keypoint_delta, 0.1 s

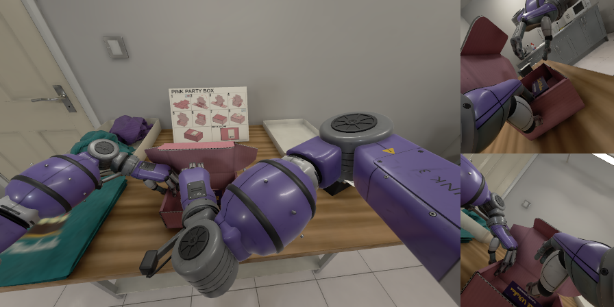R -101 314 276, -18 78 60, -21 -63 75, 51, tips 15 14 124, 21 80 126, 4 80 125, -12 80 122. L -200 413 341, 28 96 2, -96 28 -6, 3, tips 14 -40 123, 21 -57 126, 4 -58 127, -12 -59 122. Base. Camera 464, 0 59 81, 100 0 0

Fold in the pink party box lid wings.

R558493520471515459470499500t500489501i500511500m500511500r500511500 L499508500502500498494503498t508462477i498525488m501518490r501510497 B500500500
